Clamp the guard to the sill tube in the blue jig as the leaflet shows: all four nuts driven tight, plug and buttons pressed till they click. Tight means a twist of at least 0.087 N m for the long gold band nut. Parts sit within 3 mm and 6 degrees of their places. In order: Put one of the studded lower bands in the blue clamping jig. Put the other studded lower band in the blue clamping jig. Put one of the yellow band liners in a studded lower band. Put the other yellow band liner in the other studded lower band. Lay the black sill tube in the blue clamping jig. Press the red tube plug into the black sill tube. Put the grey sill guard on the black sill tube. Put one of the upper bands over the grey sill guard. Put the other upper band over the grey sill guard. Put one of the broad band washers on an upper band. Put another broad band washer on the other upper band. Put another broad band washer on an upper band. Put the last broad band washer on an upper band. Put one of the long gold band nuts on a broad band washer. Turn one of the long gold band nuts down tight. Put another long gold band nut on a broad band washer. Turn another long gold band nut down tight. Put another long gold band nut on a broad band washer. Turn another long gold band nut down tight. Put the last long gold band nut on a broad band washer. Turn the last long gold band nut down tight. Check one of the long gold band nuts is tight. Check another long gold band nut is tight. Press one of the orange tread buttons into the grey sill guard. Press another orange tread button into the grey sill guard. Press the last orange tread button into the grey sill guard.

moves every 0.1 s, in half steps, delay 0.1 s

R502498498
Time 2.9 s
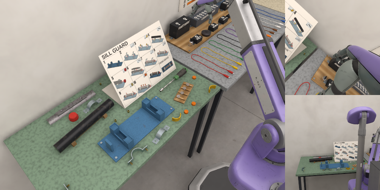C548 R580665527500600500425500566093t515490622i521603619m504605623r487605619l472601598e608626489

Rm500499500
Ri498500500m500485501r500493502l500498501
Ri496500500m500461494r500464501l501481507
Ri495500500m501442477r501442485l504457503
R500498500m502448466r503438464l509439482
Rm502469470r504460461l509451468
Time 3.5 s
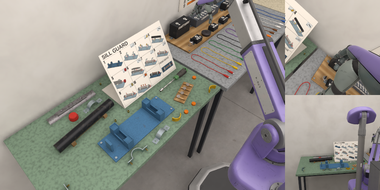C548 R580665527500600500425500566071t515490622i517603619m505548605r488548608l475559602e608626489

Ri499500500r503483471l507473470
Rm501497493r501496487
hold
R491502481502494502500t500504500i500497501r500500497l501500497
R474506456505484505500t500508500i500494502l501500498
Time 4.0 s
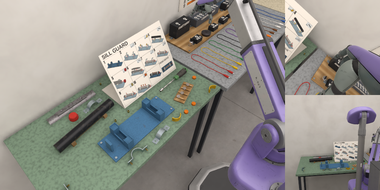C548 R580665527500600500425500566065t515490622i516603619m506537587r491532580l481532573e608625489

R455510426508472509500t500510500i500491503
R444512408508464511500t500511500i499490503
R437514399510460511500t500511500i499489502
R436514397510460511500t500511500i500489502
R436516397510460512500t500510500i500489501
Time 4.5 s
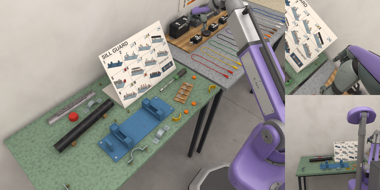C548 R568668508493600506411491545042t515505622i515589622m506536587r491532578l481532571e605631476

R436516397508460513500t500507500i500494501
R436518397508460513500t500506500i500496500
R437518399508460513500t500504500i500495500
R437520399508460513500t500504500i500497500
R434520397508458513500t500499500i500497500
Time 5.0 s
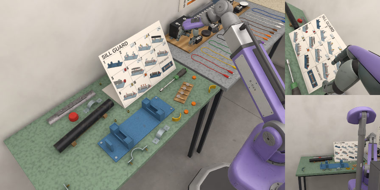C548 R552673484480598510403479513027t515516622i515579623m507536587r491532578l481532571e599639459

R437520399508460513500t500501500
R437520399508460513500t500499500i499500500
R437522399508460513500t501508498i501490499m500499498r500499498l501500499
R435522399510458512500t500500499i500499500m499500500r500499500l501500500
R437522401510458512500t500501500i500501500
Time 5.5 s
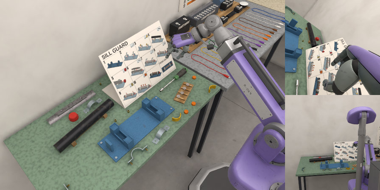C548 R536678459468594509407470479020t516520621i516573623m507536586r491531577l481532570e590647446

R437522399508458511500t499498501m500500501r500500501
R437524399508460511500
R437524401508460513500
R435524399508460513500
R435524401508460513500
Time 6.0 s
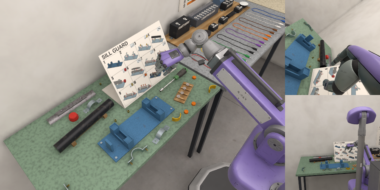C548 R520684435457590505423466447023t515518622i515577623m506536587r491531578l482532571e578654434

R435524399510458512500
R437526401510458512500
R437524401508460513500
R435524401508460511500
R435524399508458513500
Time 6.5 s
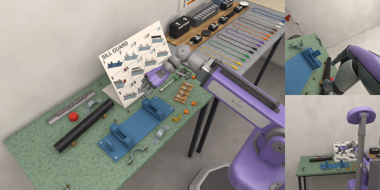C548 R504690411448586496448465422023t515518622i515577623m506536587r491531578l482532571e563661423

R435526403510458512500
R435526403508460513500
R435526403508460511500
R435526401508460511500
R435526403510460512500
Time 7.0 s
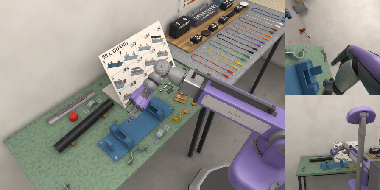C548 R488696387444581485480469407023t515518622i515577623m506536587r491531578l482532571e543666412

R435526403510460512500
R435528401510460512500
R435528401508460511500
R435528403508460513500
R436528405510460512500
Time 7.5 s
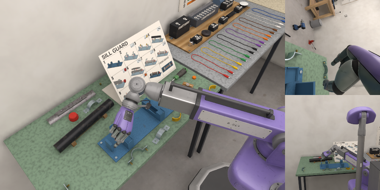C548 R472703362443578473514477404023t515518622i515577623m506536587r491531578l482532571e520671398

R435530403510460512500
R435530403510460511500
R435530403508462511500
R433530404508462511500
R436530405510462512500
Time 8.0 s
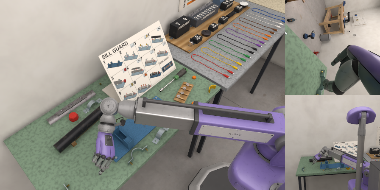C548 R456711338447575461547487413023t515518622i515577623m506536587r491531578l482532571e495675380

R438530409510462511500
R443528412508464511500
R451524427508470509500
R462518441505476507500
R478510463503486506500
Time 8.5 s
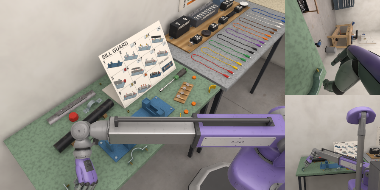C548 R442718317454575452571498429023t515518622i515577623m506536587r491531578l482532571e471679361

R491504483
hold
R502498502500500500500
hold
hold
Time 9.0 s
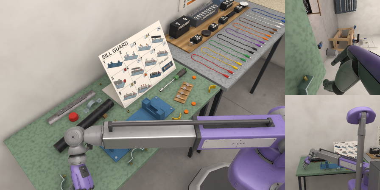C548 R440720314455574450574500433023t515518622i515577623m506536587r491531578l482532571e466680357

hold
hold
hold
R506496523
R510496549
R515496577500498500500
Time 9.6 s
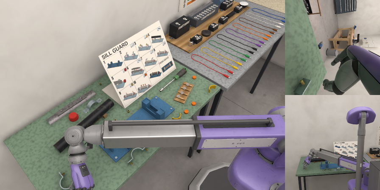C548 R441720316455574450574500433023t515518622i515577623m506536587r491531578l482532571e466680357

R516496586
R516496586
R513496577502498500500
R510496561
R510498545
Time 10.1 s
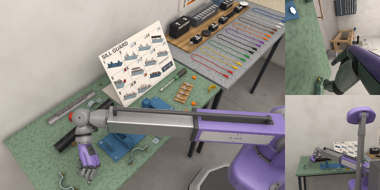C548 R444719335456574450575500434023t515518622i515577623m506536587r491531578l482532571e468680374

R507498527500500500500
hold
hold
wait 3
R504496499
R504494501
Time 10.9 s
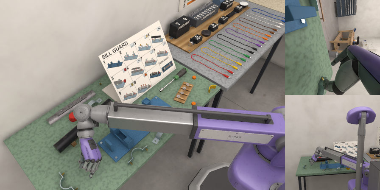C548 R444719340456574450575500434023t515518622i515577623m506536587r491531578l482532571e469680379

hold
R504496501
hold
hold
B500501500
B500510500
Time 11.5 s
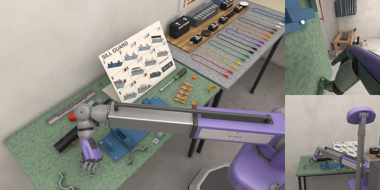C548 R445719340456574450575500434023t515518622i515577623m506536587r491531578l482532571e469679379

B500524500
B500535500
B499536500
B499525500
hold
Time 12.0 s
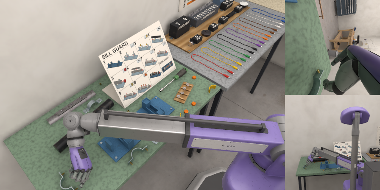C548 R436719330456575450575500434023t515518622i515577623m506536587r491531578l482532571e461680370

hold
hold
hold
hold
hold
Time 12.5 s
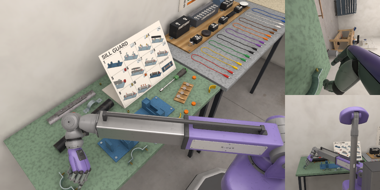C548 R435719329456574450575500434023t515518622i515577623m506536587r491531578l482532571e460679368

hold
R497520494
R492542489
R489552486
R490542489
R495530493
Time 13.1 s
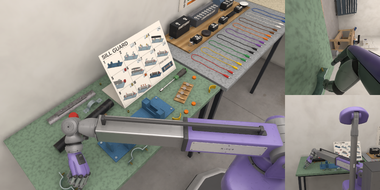C548 R434725327456574450575500434023t515518622i515577623m506536587r491531578l482532571e458685367

R495522495
R497512496
hold
hold
hold
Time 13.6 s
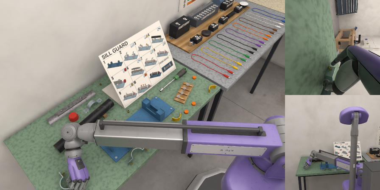C548 R432731326456574450575500434023t515518622i515577623m506536587r491531578l482532571e457690365

Rt500505500i500496500
Rt500506500i500495500
Rt500506500i500494500
Rt500505500i500494500
Rt500504500i500494500
Rt500504500i500494500
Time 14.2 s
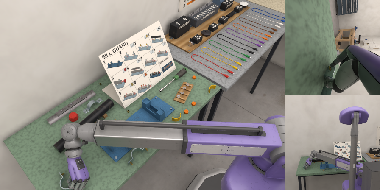C548 R432731326456574450575500434013t515525622i515570623m506536587r491531578l482532571e457690365

Rt500502499i500496499
Rt501507498i501493499m500500498r500500498l501500499
Rt501511496i501489498m500498496r500499496l502499496
Rt501511497m500498496
Rt501511497m500498496r500499496l502499496
Rm500498496r500499496l502499496
Rm500498496r500499496l501499496
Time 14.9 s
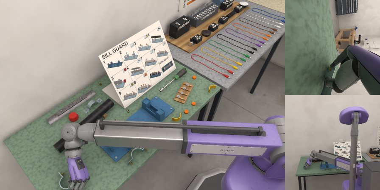C548 R432731326456574450575500434010t515526622i515567623m506534582r492530575l483531566e457690365

Rm500499496r500499496l501499496
Rm500499496r500499496l501500497
Rt501513497i502487498m500499496r500499496l501500497
Rt501518494i503482496m500499496r500499496
Rt501519494i503481496m500499496r500499496l500501498
Rt502520494i503480495m500500496r500500496
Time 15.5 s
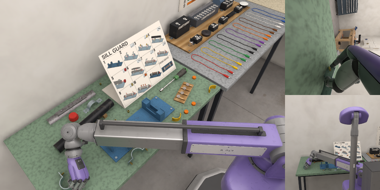C548 R432731326456574450575500434008t515526622i515567623m507532575r492528568l484530559e457690365

Rl500501499
hold
Rm500501498r500500497l500500499
hold
R502490500
R504480499
R504466501
R502454502
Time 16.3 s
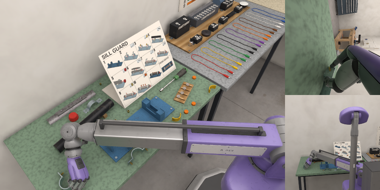C548 R432730326456575450575500434009t516526622i516566623m507533570r492528565l483531556e457689365

R502450502
R502456500
R502468500
R502482500
hold
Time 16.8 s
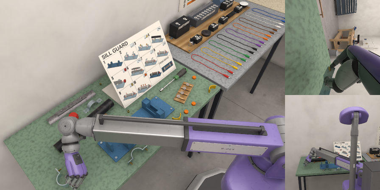C548 R432720326456575450575500434009t516526622i516566623m507533570r492528564l483531556e457681365

hold
B499499500
B494493500
Rt500520494r500501498 B484481500
B475470500
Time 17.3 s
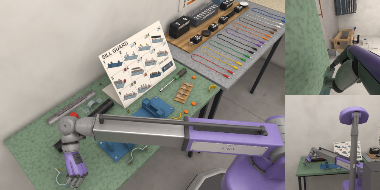C548 R433720326456575450575500434009t516526622i516566623m507533570r492528564l483531556e458680366

B472466500
B475471500
B484481500
hold
hold
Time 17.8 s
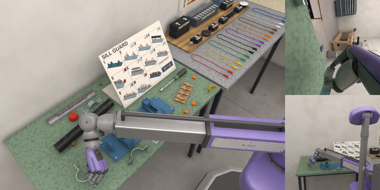C548 R452719329456574450575500434009t515526622i516566623m507533570r492529564l483531556e476680368

hold
hold
hold
R506476511493510493500
R508456521486522486500
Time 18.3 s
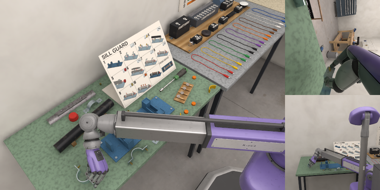C548 R452720329456574450575500434009t515526622i516566623m507533570r492529564l483531556e477680368

R509442529479528481500
R511442529477530482500
R511448529479530481500
R511452529479530481500
R509454529478528479500
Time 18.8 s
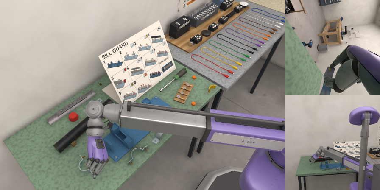C548 R453708335456573448558479421009t515525622i516566623m507533570r492529564l483531556e482676378

R509458531476528480500
R511462529477530482500
R511464531479530481500
R511468529479530481500
R511470529479530481500
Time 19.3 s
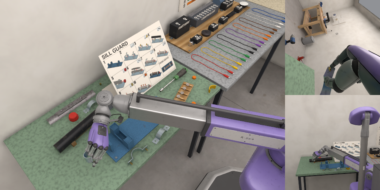C548 R455699342455571446532456416009t515525622i516566623m507533570r492529564l483531556e491675387

R511474529479530481500
R511476529479528481500
R511478531479530481500
R511480529479530481500
R511482529479530481500
